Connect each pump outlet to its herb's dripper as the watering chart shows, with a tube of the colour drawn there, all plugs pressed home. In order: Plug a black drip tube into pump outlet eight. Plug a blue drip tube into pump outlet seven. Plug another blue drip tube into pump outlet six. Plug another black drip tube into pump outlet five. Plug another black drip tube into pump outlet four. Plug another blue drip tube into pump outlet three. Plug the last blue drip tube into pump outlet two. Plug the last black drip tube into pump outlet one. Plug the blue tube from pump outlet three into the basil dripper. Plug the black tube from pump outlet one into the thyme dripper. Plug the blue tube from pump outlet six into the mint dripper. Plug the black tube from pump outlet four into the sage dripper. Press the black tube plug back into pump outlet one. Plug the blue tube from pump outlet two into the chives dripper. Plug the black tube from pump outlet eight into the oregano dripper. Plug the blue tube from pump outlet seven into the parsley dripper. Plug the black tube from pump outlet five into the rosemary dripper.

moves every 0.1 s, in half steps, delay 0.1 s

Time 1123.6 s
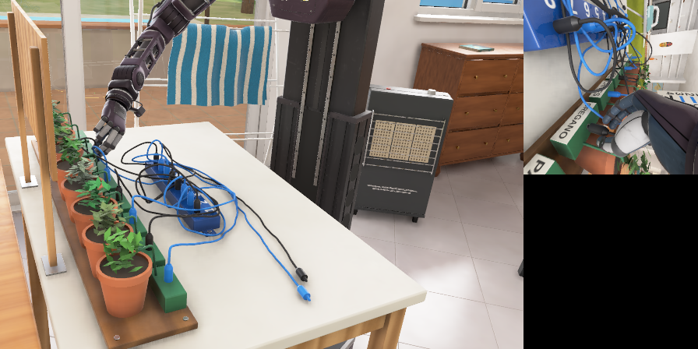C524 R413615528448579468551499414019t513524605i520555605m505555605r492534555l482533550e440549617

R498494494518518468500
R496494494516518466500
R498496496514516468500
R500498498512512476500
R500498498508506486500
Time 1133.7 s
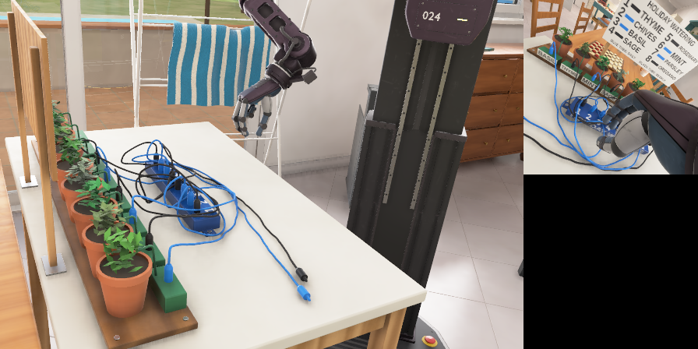C524 R502590509499599487407494464019t513524604i520555605m505555605r492534555l482533550e490514571

hold
hold
hold
hold
hold
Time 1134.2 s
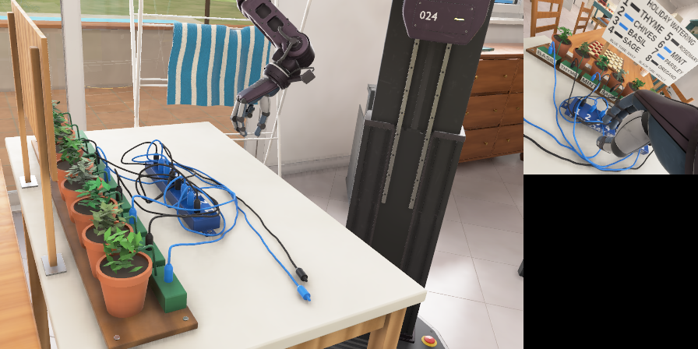C524 R502590510499599486407494464019t513524604i520555605m505555605r492534555l482533550e490514571

R508506478498496498500
R518514454494492498500
R529522430488488496500
R535526416484482494500
R541528404478476492500
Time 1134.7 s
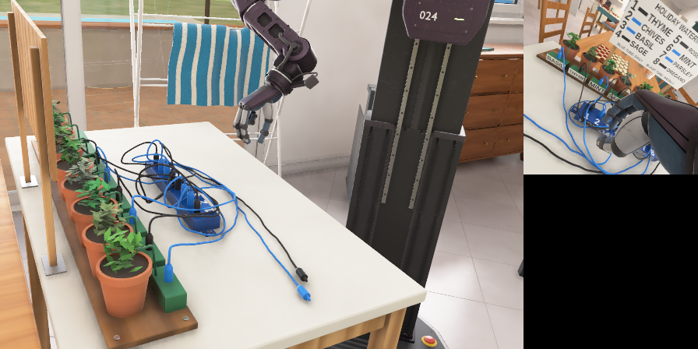C524 R506593500502598481409494459019t513524604i520555605m505555605r492534555l482533550e494529571

R543530400476474492500
R543532398478476494500
R543532396484482496500e538574448
R541532392494494498500e547578424
R539534388504508502500e559580400
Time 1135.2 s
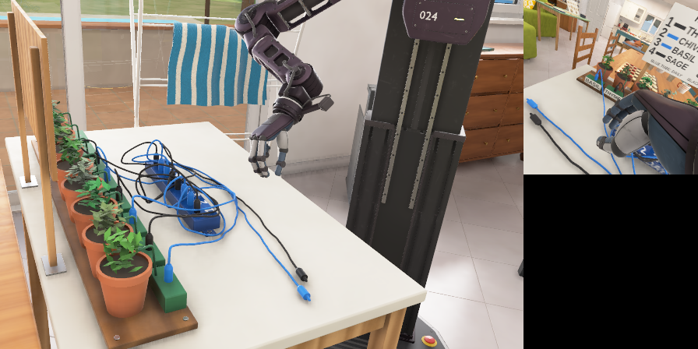C524 R515600477512594468417491445019t513524604i520555605m505555605r492534555l482533550e502545564

R537538388514518506500
R535540390520522508500
R533546396522524508500
R531552406520522508500
R527552426516518508500
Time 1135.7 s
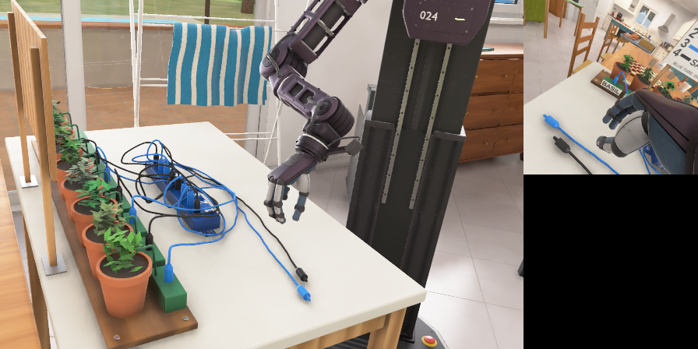C524 R523612447503598480410494457019t513524604i520555605m505555605r492534555l482533550e525563528

R522548448510512506500
R514540466506506504500
R508530480502504502500
R504516492
R504506498
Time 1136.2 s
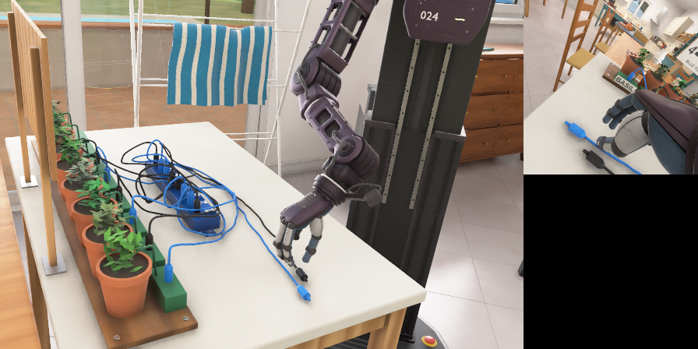C524 R527622437499599487407494463019t513524604i520555605m505555605r492534555l482533550e536563516

hold
hold
hold
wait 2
R500498502
hold
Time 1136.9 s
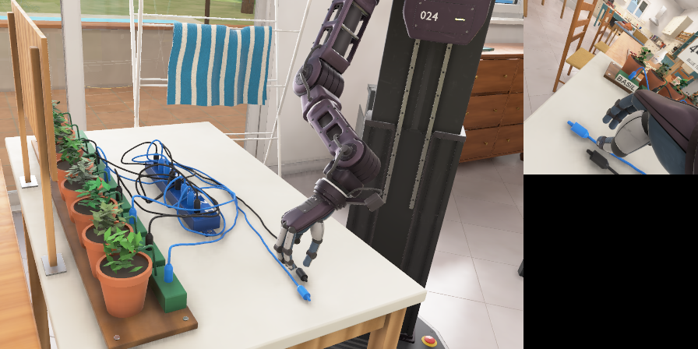C524 R527623436499599486407494464019t513524604i520555605m505555605r492534555l482533550e536563516

hold
hold
R508506488
R512516476
R516526466
R516530466
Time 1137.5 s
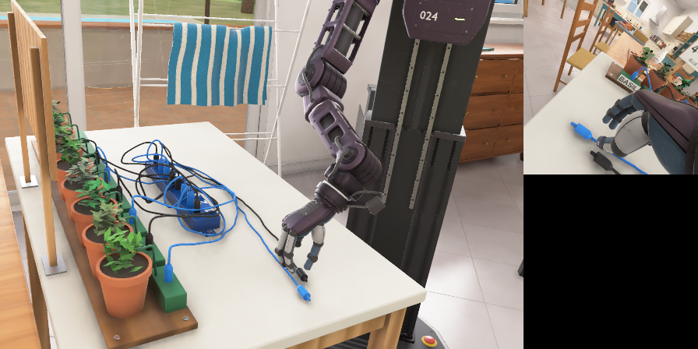C524 R528624434499599486407494464019t513524604i520555605m505555605r492534555l482533550e538562513

R512532478
R506530492
R502524498
R502516500
R502508500
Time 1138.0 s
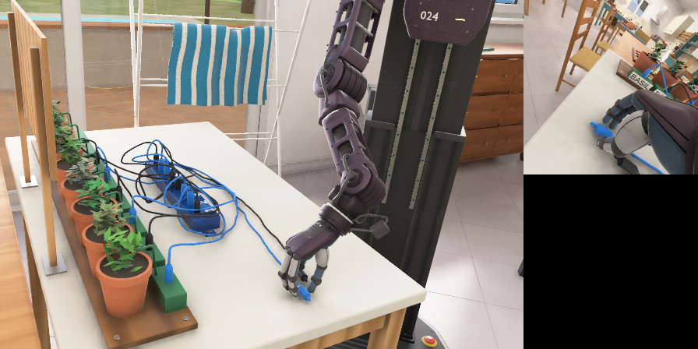C524 R530632429499599486407494464019t513524604i520555605m505555605r492534555l482533550e547559504

hold
hold
Rt500504501i500496501m500495500
Ri500496500
Rt501501500i500499500m500499500
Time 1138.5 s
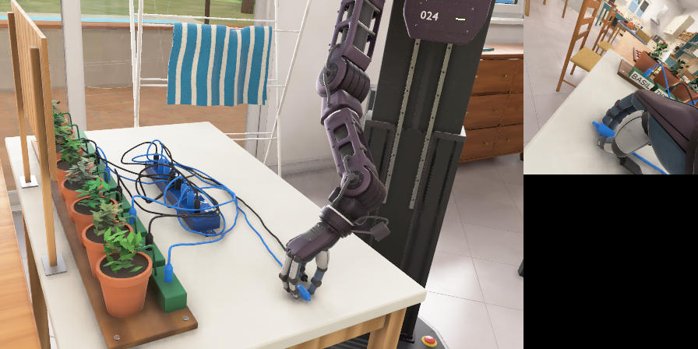C524 R531632429499599486407494463015t512525605i520553606m505551606r492534555l482533550e547559504

Rt502509497i499495498m500496498
Rt502514496i499494498m500494497r500500497l500500498
Rt502518495i499492498m500492497l501500498
Rt502517495i499492498m499492497
Rm499492497r500500498l501500498
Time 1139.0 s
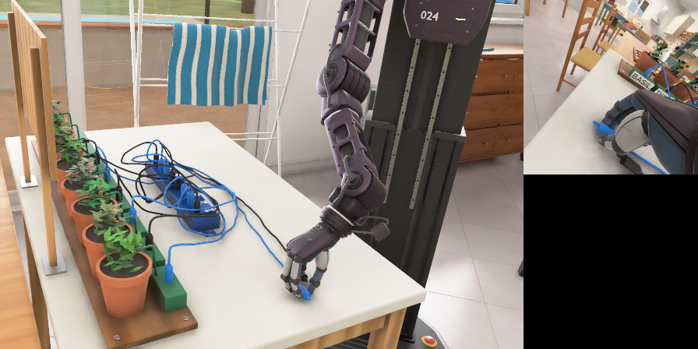C524 R531632429499599486407494463010t512528604i520550605m505550605r492534553l483533548e547559504

R498504502t502515495r500500498
R498498502t501513496i499494498m500494498r500500498l500500498
R498488504t501511496i499496498m500495498r500500498l500500498
R498470506t501509498i499497499m500496499r500500498
R500456508t500504499i500498500m500498499l500501499e464506522
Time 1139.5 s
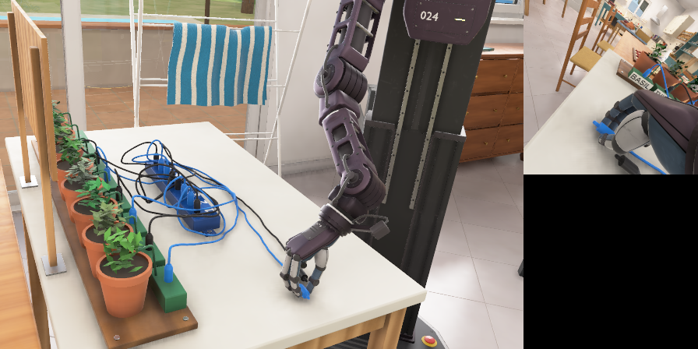C524 R530630430499599486407494464010t512528604i520550605m505550605r492534550l483533545e544560507

R500448508t500505499m500497499r499501499
R500448506i500497499
R502466504t500505499r499501501
R502486502t500504499i499498499m500497499l500500501
Rt501504499i500499500m500498499r500500502l500500502
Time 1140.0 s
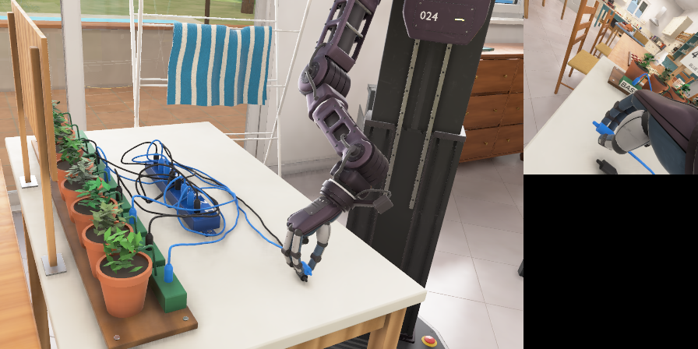C524 R530620431499599486407494464011t512527605i520550605m505550606r491535550l482534545e538560510

Rt501503499r500500502
Ri500499500r500500502l500500502
Rt500502499r500500502
R500498506500496502500m500499499
R498494514502490504500t500504499m500498499l501499501
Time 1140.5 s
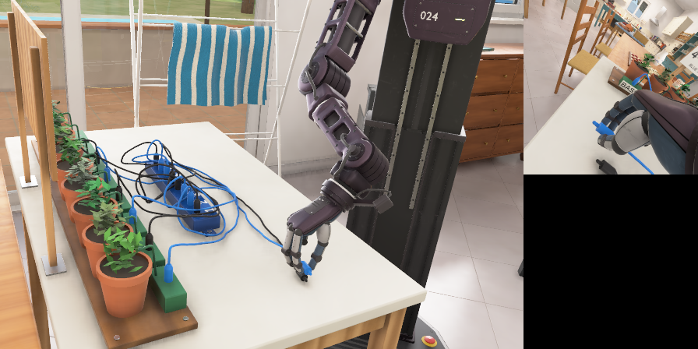C524 R530620431499599486407494464012t512526605i520551606m505550605r491534552l482534547e538560510

R492488524504480506500t500506499i500498499l501500500
R490484530504472506500t500510498i499496499m500496499r500500498l501500499
R488482534504466508500m499495498l500500498
R490482532504462510500i499496499r500500498l500500498
R492484530504460512500t501506499i500497499m499496499r500500498l500500498
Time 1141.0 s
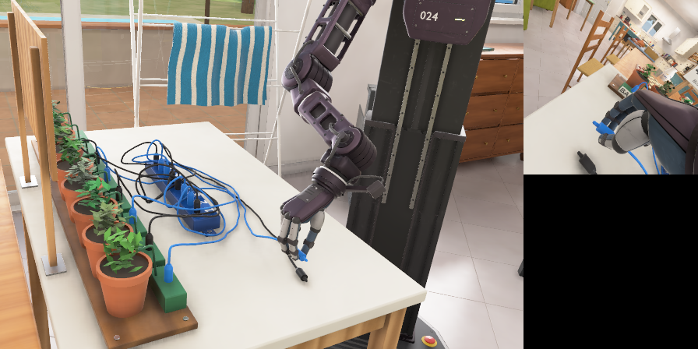C524 R526617438495599489420489441010t512528605i520550606m505550605r492534551l482533546e527561521

R492486528504460510500t501504499i500498499m500497499r500501498l500501499
R492488526504460510500r500501499
R492488524504460510500r500500501l500500501e450476530
R492488522504462512500t500504499m500498499
R492488522504462512500t500503499i500499500r500500502l501499502
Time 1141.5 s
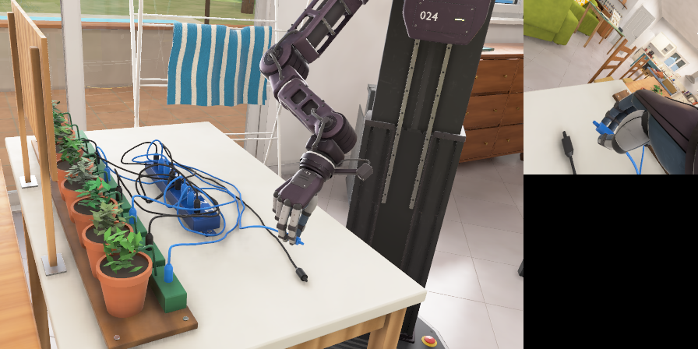C524 R524614445489599490446485417011t512527605i520550605m505550606r492535550l482534546e515557530

R492488522504462510500r500500502
R494488522504460512500
R492488522504460512500t500503499m500499499r500500502l500500501
R494490522504462512500l500500501
R492488524504462512500l500500501
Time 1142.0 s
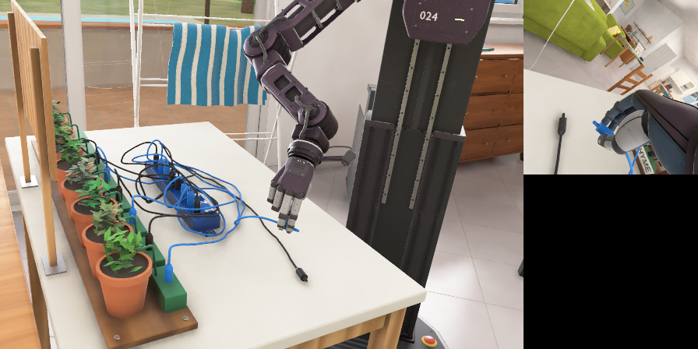C524 R522611450483598488475484404012t512527605i520551606m505550605r492534553l482533548e508551535

R494488524504462512500t500504499m500497499
R492488526504462512500t500506499i499497499r500500499
R492488526504462512500m500496499r500500498l500500499
R492486528504460514500m500497499l500500498
R490486530502460514500
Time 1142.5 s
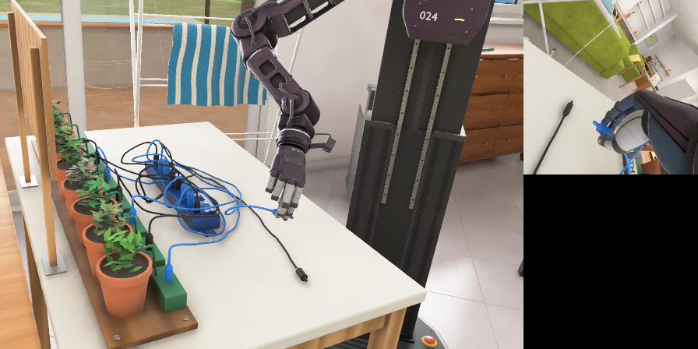C524 R519608457476596484513487402011t512527605i520550605m506550605r492535552l482533547e498541541

R490484534502462514500r500500499
R488484536504464514500t500504498i500498499m500498499
R488480542504462514500t500504499
R484478548504462514500t500503499i500499500r500500501l501500501
R480474554504464514500t500505499
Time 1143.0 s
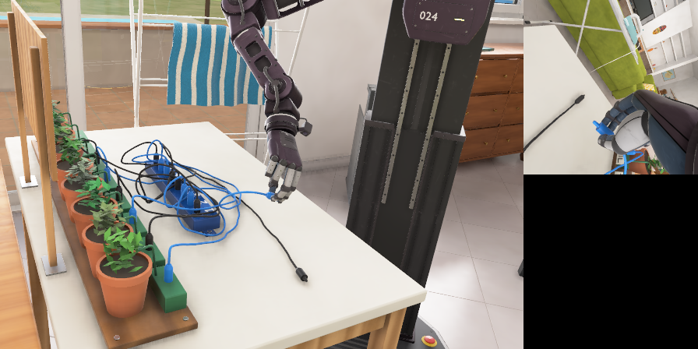C524 R516604465471593478543492410011t512527605i520550605m506550605r492534551l482533546e493532546

R480474556504468512500t500508498i500497499m499497499
R482476552504474510500r500500499l500501499
R484478544504482508500t500506498r500500498
R488486530502490506500t500505499i499498500m500497499
R496494514
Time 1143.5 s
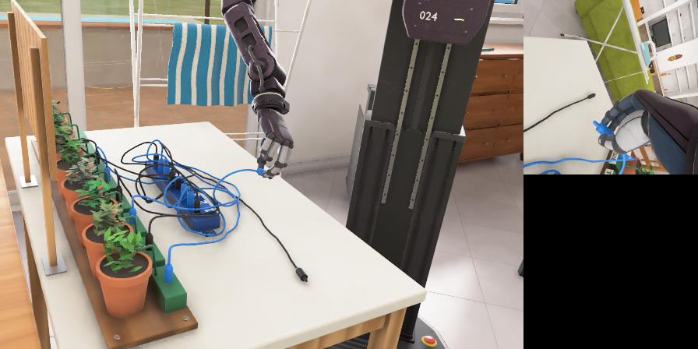C524 R510598477468591473563500422011t512527605i520550605m505550605r492534551l482534546e488519554

R500498504500498500500
hold
R502500498i500498499r500500501
Rt500504499m500498499 B499500499
Rt500503499i500499499r500500502l500499501 B491497493
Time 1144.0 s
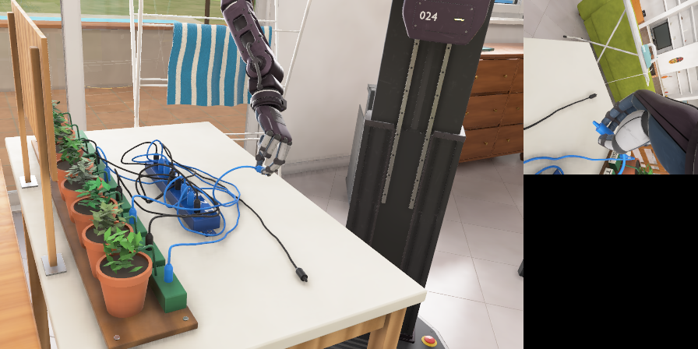C524 R510598478468591473564500423011t512527605i520550605m505550606r492534551l482534546e488517556

B478492483
Ri500499500r500500502l500499502 B464487472
Rt501504499 B455484464
Rt501506499i500498500m500497499r499500500 B451483461
Rr500500499l500501499 B456485465
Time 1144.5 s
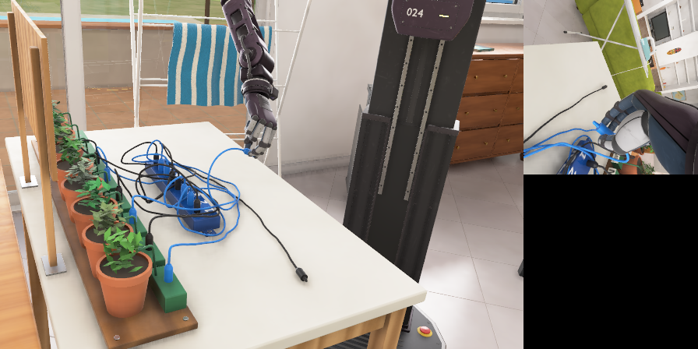C524 R501597511465591476555499417011t512527605i520551606m505550605r492534553l482533548e488517590

Rr500500498 B466488473
Rt500504499 B479493484
Rt500503499m500498499 B492495492
Ri500499499r500500501 B495489488
Rt500503499l501499501 B491477476
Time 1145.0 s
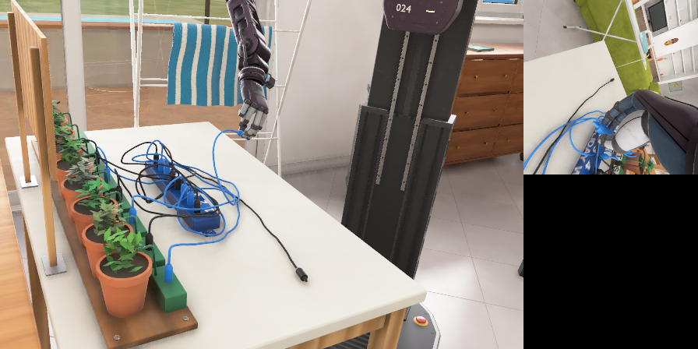C524 R497597528463591479549500413011t512527605i520550605m506550606r492534552l482534547e488517609

Rr500500502 B485465463
B481457455
Rt501506499i499498500m499497499 B479454452
Rr500500499l500501499 B481458456
Rt501507498r500500498 B484464462
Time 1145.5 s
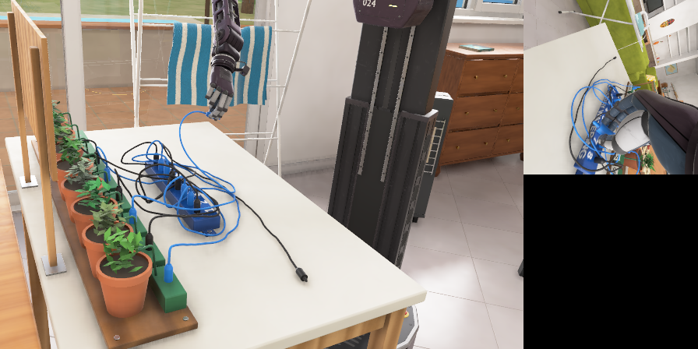C524 R473598567461591485535499406011t512527605i520551605m505550605r492534553l482533548e478517647

Rt501506498 B489475473
Rt500505499l500500499 B495489487
Rt500503499 B504496489
Ri500498499m500498499 B515497478
Rt500503499r500500501l500500501 B526493460
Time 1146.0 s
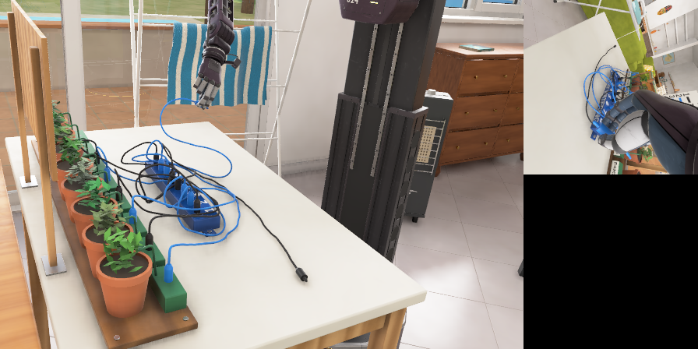C524 R467597580459590487528499404011t512527605i520551606m505550606r492534551l482534546e476517659

B533490447
Rt500506499m500497499 B536488442
Rt501508498i500497499 B534489446
Rm500496498r500501498l500500499 B527491457
Rt500506498l500500498 B516495474
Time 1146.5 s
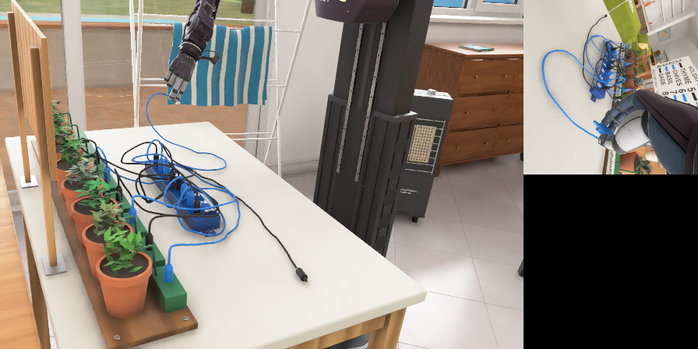C524 R444598595458591496508500400011t512527605i520550605m505550606r492534552l482534547e471517672

Rt500505499i499498500m500497499
hold
hold
hold
Ri500498499
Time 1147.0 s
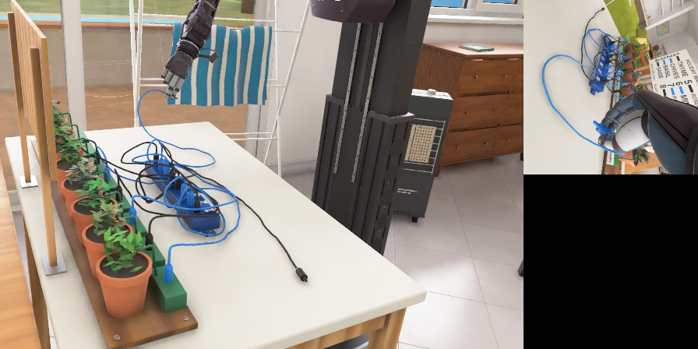C524 R444597597458591497506500400011t512527605i520550606m505550606r492535550l482534546e471517673

Rt500504499r500500501l501500501
Ri500499500m500498499r500499501
Rt500503499i500499500r500499502l500500502
hold
hold
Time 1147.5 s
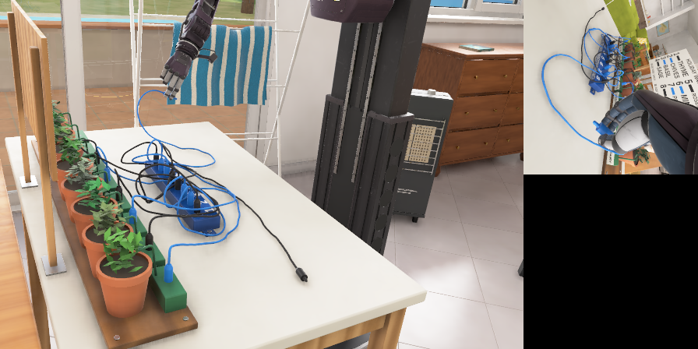C524 R443598597458591497506500400011t512527605i520551606m505550606r492534552l482534547e471517672

R498502502498492506500r500500501
R494502504494482514500t501503499l501500501
R490504508492478518500r500500501
R490504508492476518500
R492504508494478518500t500504499
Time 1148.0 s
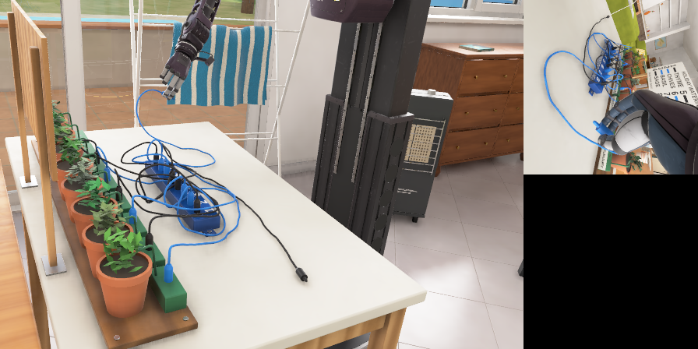C524 R441598598450585486520496402012t512527605i520551606m505550606r492534553l482534548e473518674

R492504506494478518500t500506499i500498499m500497499
R492504504494478518500r500500499l500500499
R490504506494478518500r500500498l500500498
R490504506492478518500
R488504508492478518500
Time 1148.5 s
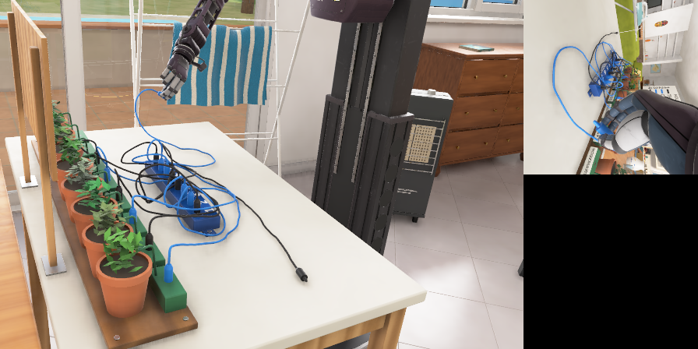C524 R438599599441576471539495408011t512527605i520550605m505550606r492534552l482534547e477523677

R490504508494478518500t500504499
R490504506494478518500t500503499
R490504504492476518500i499499500m500498499r500500501l500500501
R488506506492478518500
R488506506494478518500t501503499
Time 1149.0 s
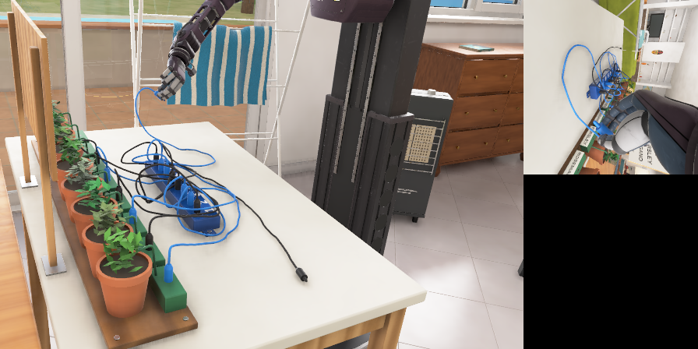C524 R436600601438565456556497417011t512527605i520551605m506550606r492534552l482534547e480527678

R490504506494480518500l500500501
R494502504496486512500m500497499
Rt500506499i500497499
Rm499496498r499500499l500500499
Rt500507498l500500498
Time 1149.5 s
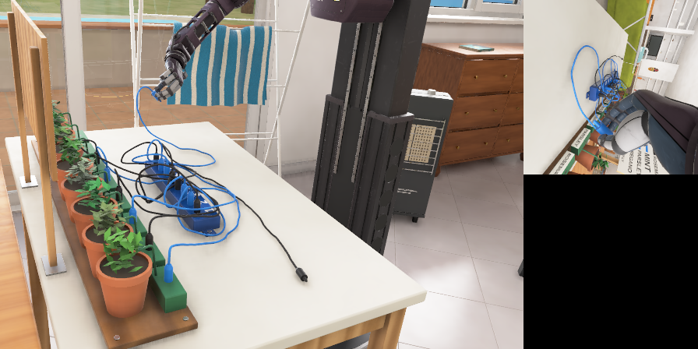C524 R434600602438557446565500424011t512527605i520550605m506550605r492534552l482534548e482531677

Rt500506499r500501498
Rm500497499
Rt500505499i500498500
R500498496t500504499i500499500m500498500
Rm500498499r500500501l500500501
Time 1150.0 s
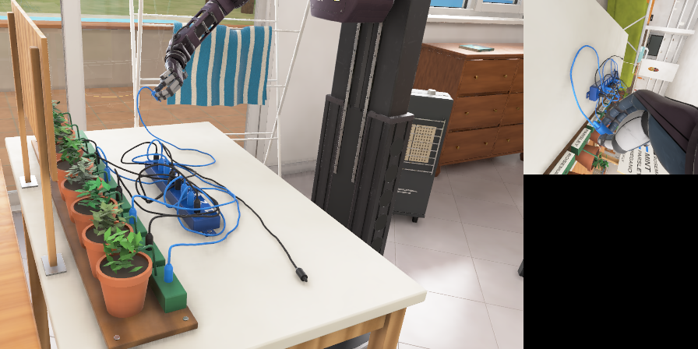C524 R434600602438557446565500424011t512527605i520550605m505550605r492535551l482534546e482531677

Rt500503499
Rr500499502
Rm500498499l501500501
Rt500503499
Rr500500501l501500501 B504499503
Rm500499500 B515497510
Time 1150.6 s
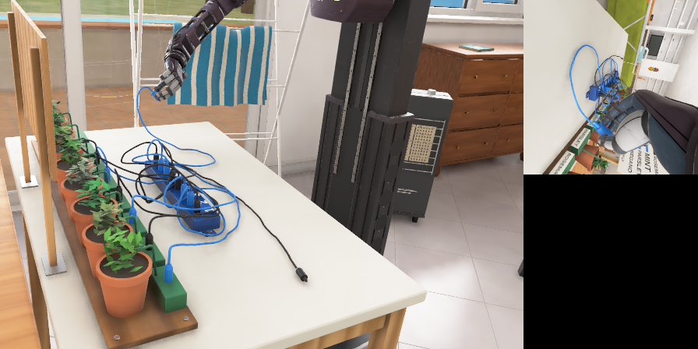C524 R434600601438557447565500424011t512526605i520550605m505550605r492534553l482533548e481531676

R498502496r500500501 B530494520
Ri500500499l500500501 B544492529
B551490534
Rm500498499 B552490534
Rt501506499i499498500m500496498 B546491530
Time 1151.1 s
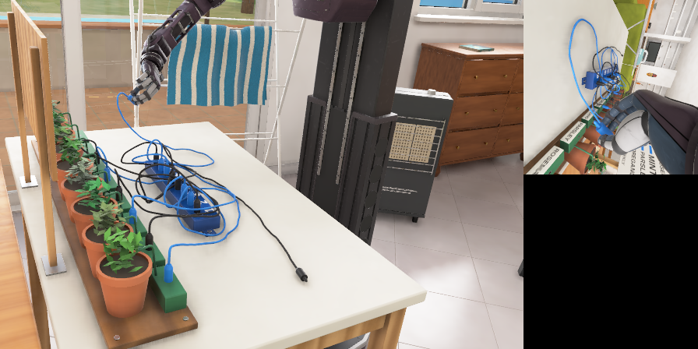C524 R415601578443557441572500431012t512527605i520551605m505551606r492534554l482533549e453531655

Rt501509498i499496500m500495498r500500498l500500498 B535494524
Rt501510497i499495499m499494497 B518497513
Rt501508498i500496499m499495498r500500498
Rt501506498i500498499m500496498r500500498l500500498
Rt501505499m500497499
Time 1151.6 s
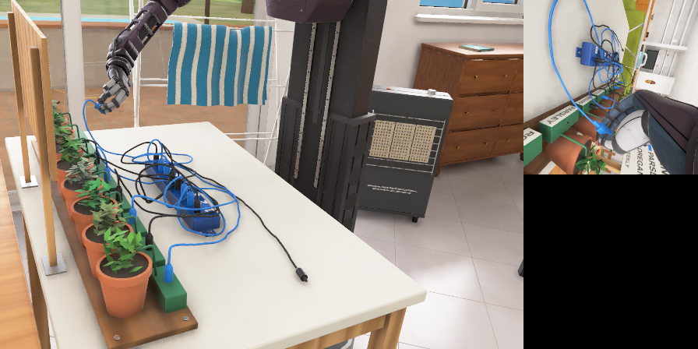C524 R406601563447558438576500435010t512527605i520550605m505550605r492534552l482533547e442531646

Rr499501499
Rt500504499
Ri500499500m500498499r500500501l500500501
Rt500503499
Rr500500502l500500502
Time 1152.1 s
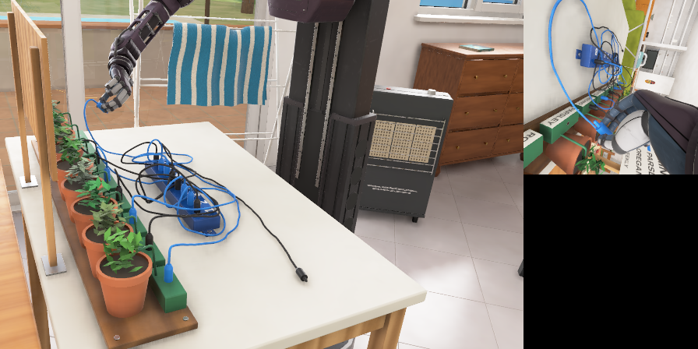C524 R406600564447557438576500435011t512527605i520550605m505550605r491534551l482534546e442531646

hold
hold
R496508488494502506500r500500501
R494518478486502512500t500504499
R492522470482502516500t500505499
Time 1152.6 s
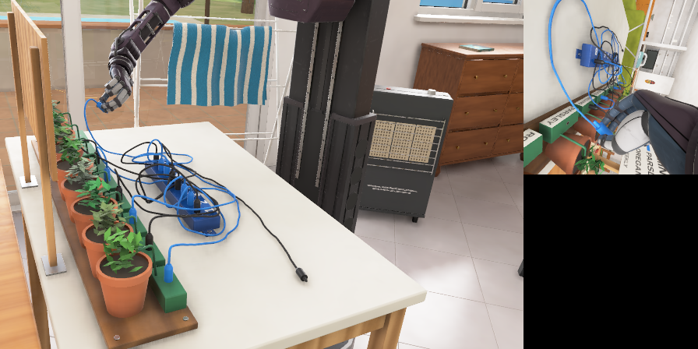C524 R406601563445554436576500435011t512526605i520550605m505550605r492534553l482533548e444535644

R492522470482502516500r500500499
R490522470482504518500
R490522472482504518500t500504499
R490522472482504516500
R490522470484504516500t500503499
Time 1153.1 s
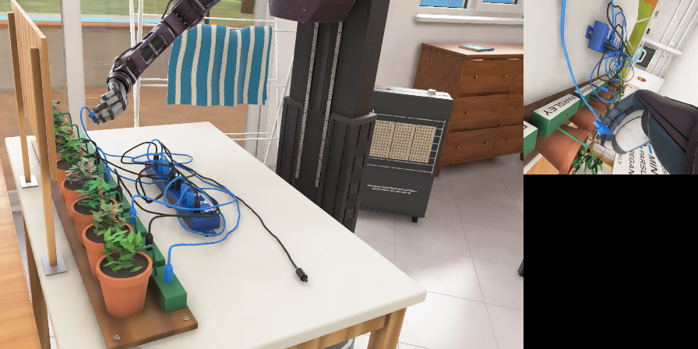C524 R403606556437535430574500433011t512527605i520550605m505550605r492534552l482533548e451550637

R490522470484504516500r500500501
R492522472484502514500m500498499
R496514482488502510500t500504499
Rt501506499i499498499m500497499
Rr500500499l501500499
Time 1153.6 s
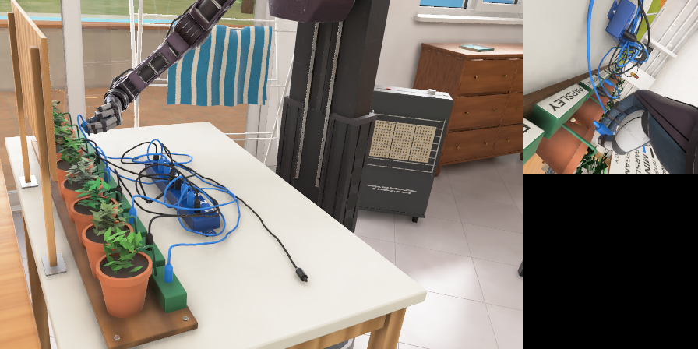C524 R401611550433519428573500432011t512527605i520550605m506550605r492534553l482534548e454558627

Rr500500498
hold
hold
R498508494494500506500t500504499
R496516490488500510500t500503499i500499500
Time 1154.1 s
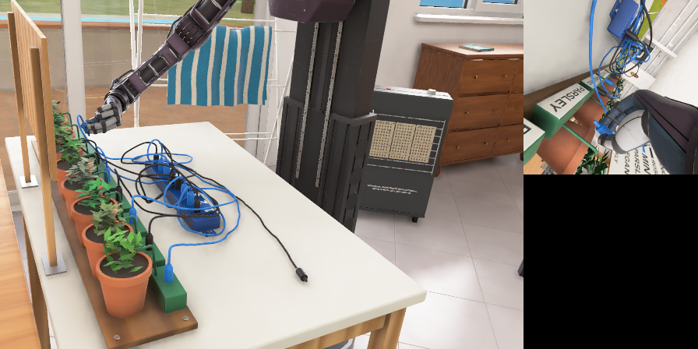C524 R401611550432518429573500431011t512527605i520550605m506550606r492534551l482533547e455559626

R498522490490500508500m499498499r500500501l500500501
R500524496496500504500t500503499
R502522498r500500502
R502518498t500504499r500500501
R502512500t500506499i500498500m500497499
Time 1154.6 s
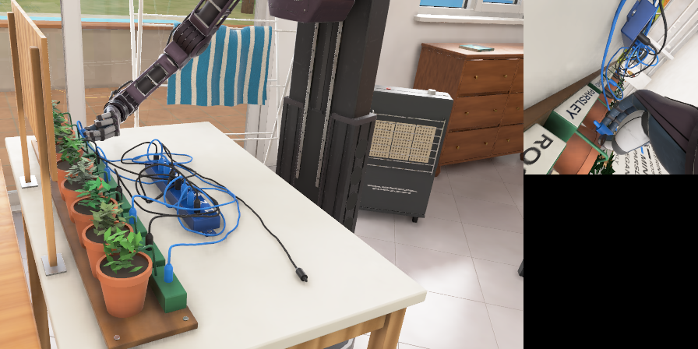C524 R400616549432511428573499431011t512527605i520551605m505550605r492534553l482533548e455562616

R502508498r500500499l500500499
Ri500498499r500500498
hold
Rt500505499
Rt500504499
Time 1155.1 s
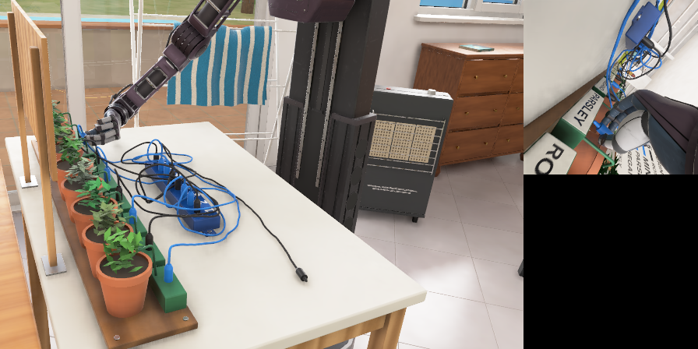C524 R400618548432511428573499431011t512527605i520550605m505550605r492534552l482533547e455562614

Rt500503499i500499500m500498499r500500501
R502500500l500500501
R502500502r500500502
R502500502t500503499
R502502502l501500501
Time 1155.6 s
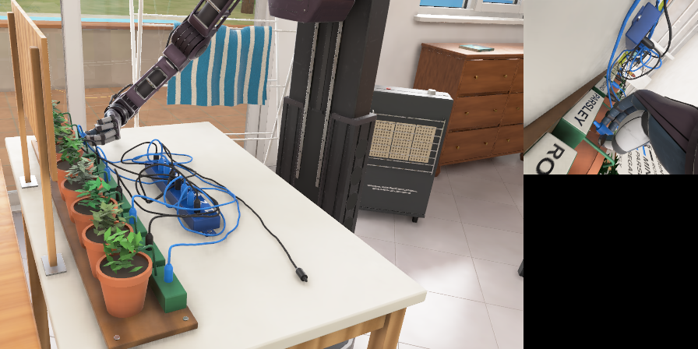C524 R400618549432511428573499431011t512527605i520550605m505550605r492534553l482533548e455562614

R502504500
R502504498t501504499
R504504498t501506499
R506506502i499498500m500497499r500500499l500500499
R506506504r500500498
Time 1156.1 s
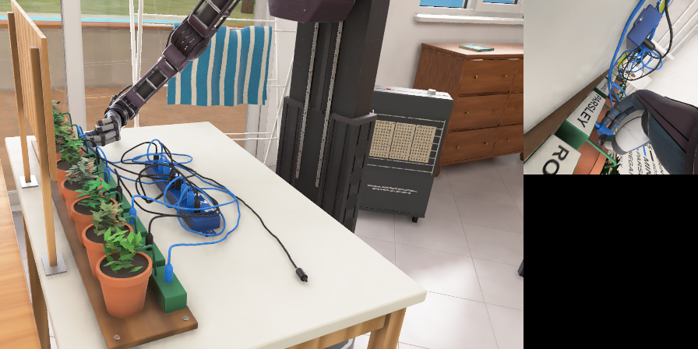C524 R400619549432511428573499431011t512527605i520550605m505550605r492534553l482533548e454563612

R506506504
R506506504502500498500t501504499i500498499l500500499
R506504504504500498500t501503499m500498499
R504504504504500498500i500499499r500500501l500500501
hold
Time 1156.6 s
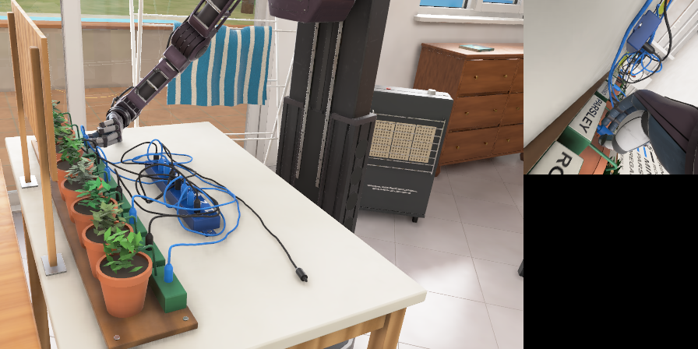C524 R401620550432513428573500431010t511527605i520550605m505550605r492534552l482533547e455563613

Rm500501500
Rt500499501i500501501r500500502l500499502
hold
R502498498t500499500l500500501
Rr500500502l500500501
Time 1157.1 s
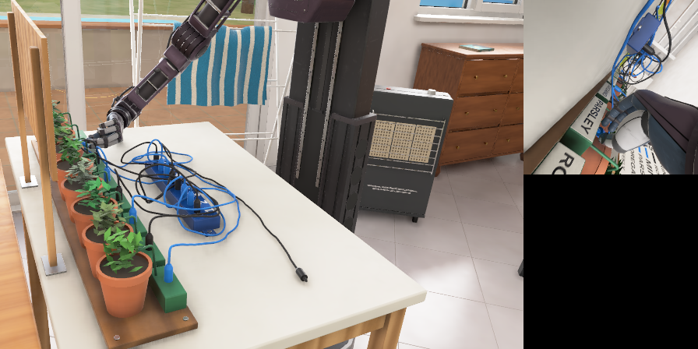C524 R401621550432513428573500431009t512529605i520550606m505550605r492534554l482533549e455563613

hold
hold
hold
hold
hold
